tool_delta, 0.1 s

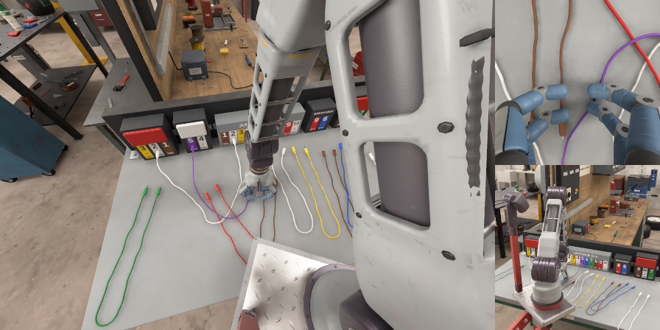R 37 573 263, 1 99 -14, -100 1 -2, 23, tips 18 -19 130, 18 20 131, -18 21 147, -18 -19 131. Base. Head 16 55. Camera 594, 0 82 57, 100 0 0

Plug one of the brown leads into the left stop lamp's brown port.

R492516499500500500499t500500500i500500500m500500500r500500500 B500500500
